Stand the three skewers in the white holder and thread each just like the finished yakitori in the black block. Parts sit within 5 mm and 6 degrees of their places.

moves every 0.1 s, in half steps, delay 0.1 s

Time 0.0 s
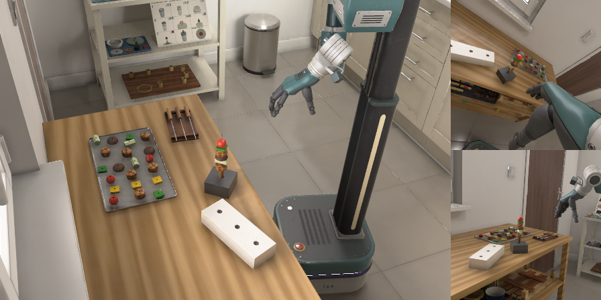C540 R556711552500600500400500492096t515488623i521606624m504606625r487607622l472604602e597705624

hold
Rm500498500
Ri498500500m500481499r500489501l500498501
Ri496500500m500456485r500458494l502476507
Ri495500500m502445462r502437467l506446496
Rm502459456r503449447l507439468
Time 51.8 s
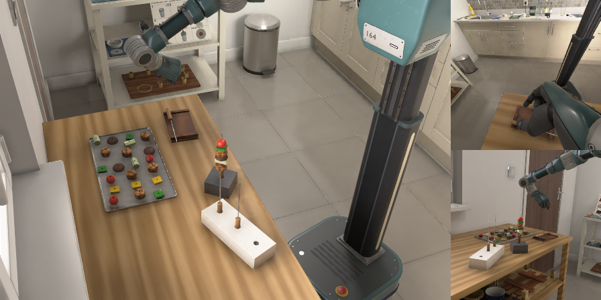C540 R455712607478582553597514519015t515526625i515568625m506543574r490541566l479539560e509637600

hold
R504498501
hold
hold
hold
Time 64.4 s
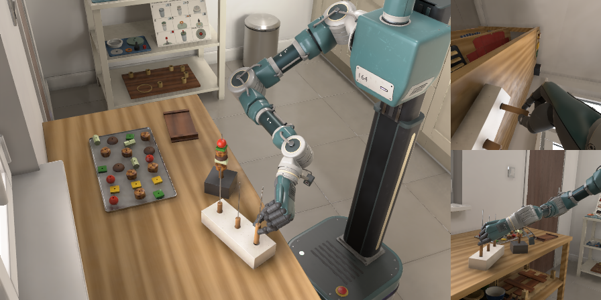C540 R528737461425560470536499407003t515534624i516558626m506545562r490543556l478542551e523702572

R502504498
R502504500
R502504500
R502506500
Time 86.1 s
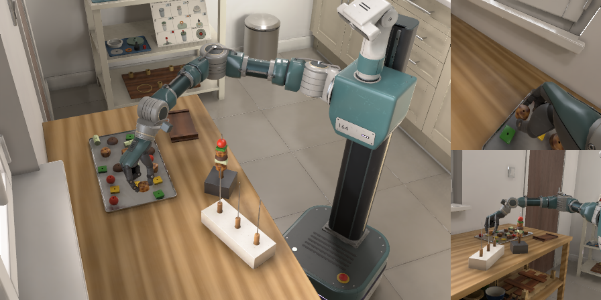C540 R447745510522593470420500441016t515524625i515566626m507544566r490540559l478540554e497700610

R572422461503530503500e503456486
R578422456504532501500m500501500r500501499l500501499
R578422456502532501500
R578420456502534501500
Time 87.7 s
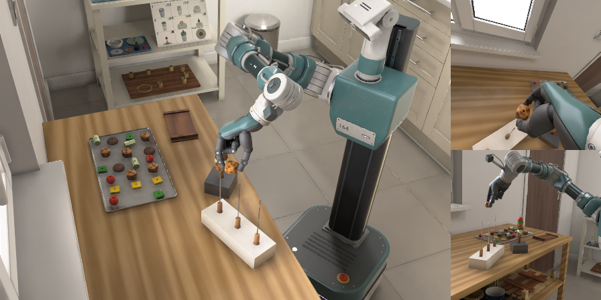C540 R513698476494594467402502521017t515524625i515567626m507545565r490542558l478541552e513661565

R586512463494518504500e558472439
R563506475495514503500e550474458
R543504485497508503500e536480474
R521502494e519488487
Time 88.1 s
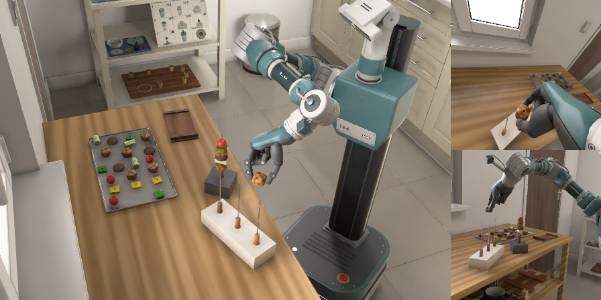C540 R528700469488593465406500533017t515524625i515567626m507545565r490542558l478541552e525656553

R507500498500500500500
hold
hold
hold
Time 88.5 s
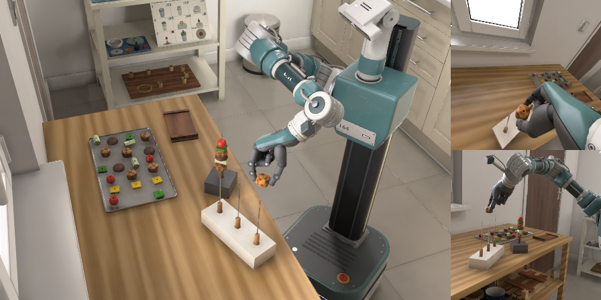C540 R529700468487593465406500533017t515524625i515567626m507545565r490542558l478541552e527654551

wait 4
R506500500
R511500499
R513500498
R512500496
R511500497
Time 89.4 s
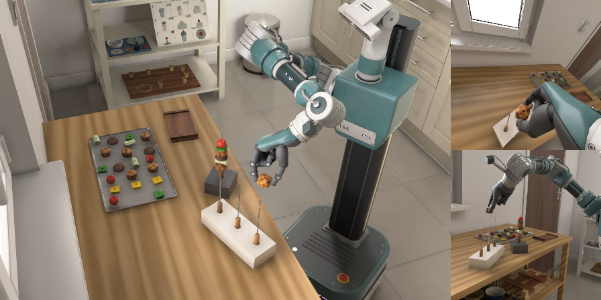C540 R531701468487593465406500533017t515524625i515567626m507545565r490542558l478541552e528654551

R511500497
hold
hold
hold
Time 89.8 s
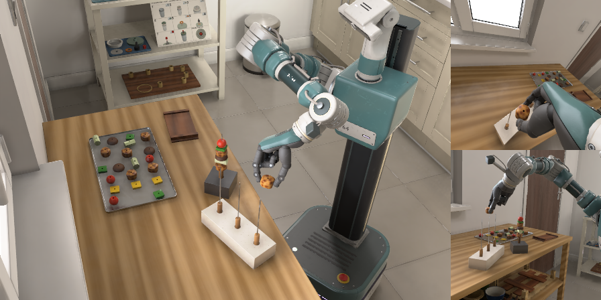C540 R532701467487593465406500533017t515524625i515567626m507545565r490542558l478541552e528654550

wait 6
R500500494
R497500489
R492504478
R490506473
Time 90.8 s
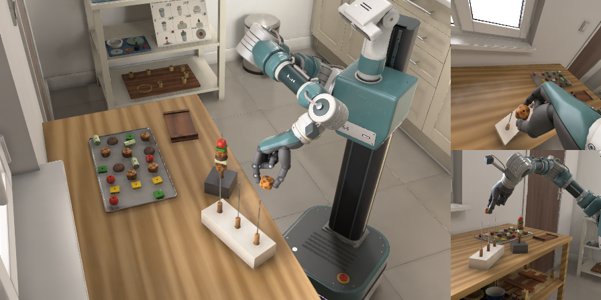C540 R531701466487593465406500533017t515524625i515567626m507545565r490542558l478541552e529655549

R492510474
R496510482
R499514491
R501518498
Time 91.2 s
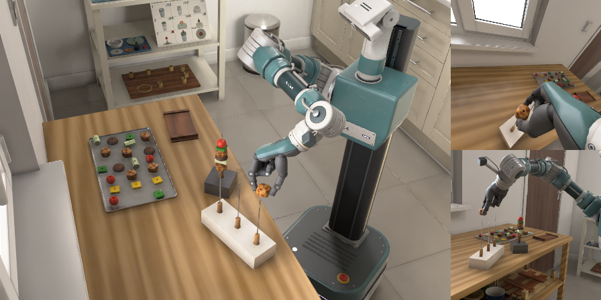C540 R529703461487593465406500533017t515524625i515567626m507545565r490542558l478541552e529657546

R504528501
R504538501e496510494
R503552499
R503568499
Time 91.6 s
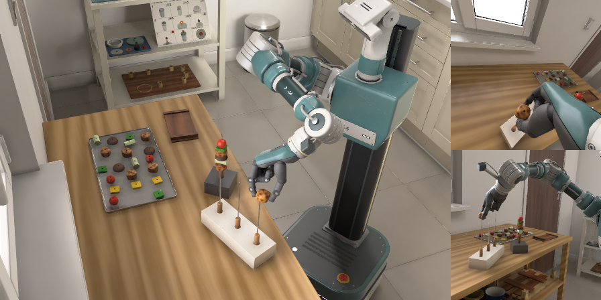C540 R529708461487593465406500533017t516524625i515566625m507545565r490542558l478541552e528659545

R502572501i500496499
R503572503t500502500i500497500
R504570501t499498501i499503501m499499509r500499508l501498507e492528487
R504546501t499502501i500500502
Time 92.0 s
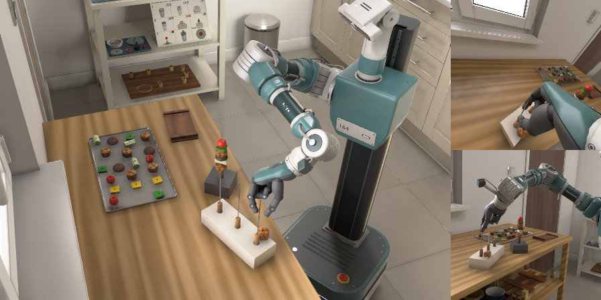C540 R529725461487593465406500534006t516531624i516559624m507545566r490542558l478541553e526666541

Rt499503501i500499501
Rt499505500i500496500m500500502
Rt500506500i501494500
R502500501t500506500i500495500
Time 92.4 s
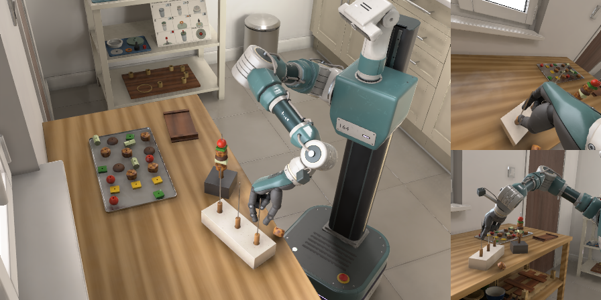C540 R529729461487593465406500534003t515533625i516559626m506543574r490541566l479539559e526667541

Rt500505500i500494500
Rt500505500i500499500
Rt500501500i501496499
Rt500504498i501493497m500500498r500500499l500500499
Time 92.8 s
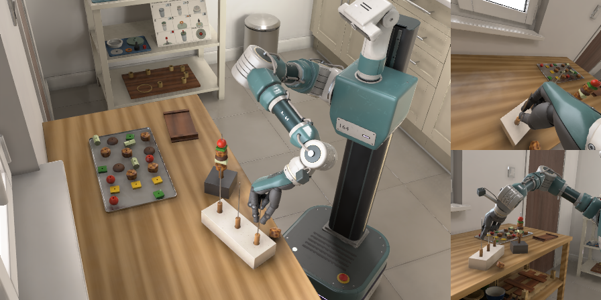C540 R529729461487593465406500534000t515540625i516555627m506543574r490541566l479539559e526667541

Rm500500497r500500497l500500498
Rt501506498m500500497l500500497
Rt501506498m500500497r500500497
Ri501495498m500500497r500500497l501500498
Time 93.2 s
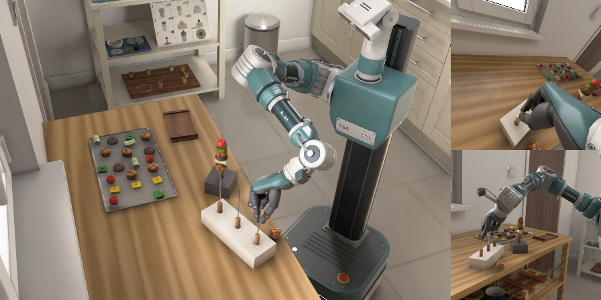C540 R528729461487593465406500534000t515540624i516552626m506543572r490541563l479539557e525667541

Rm500500497l501501498
Rm500500497r500500497l500501498
Rm500500497r500501498l500501498
hold
